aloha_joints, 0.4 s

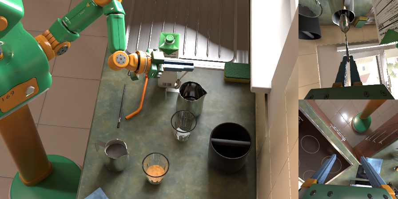R joints 151 44 -130 81 -52 104 -154, 347 -252 257, 0 0 -100, 0 100 0, 80. L joints -11 127 4 125 -135 86 -66, 388 459 252, 46 83 -32, -87 50 5, 8. Torso joints 825. Camera 1040 -220 1472, -43 35 -83, 63 78 0
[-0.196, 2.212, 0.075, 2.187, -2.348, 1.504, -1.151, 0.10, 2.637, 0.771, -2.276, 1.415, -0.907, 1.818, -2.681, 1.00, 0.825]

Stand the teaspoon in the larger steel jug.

[-0.346, 2.184, 0.017, 2.089, -2.619, 1.500, -0.996, 0.00, 2.639, 0.773, -2.277, 1.418, -0.908, 1.819, -2.680, 1.00, 0.825]
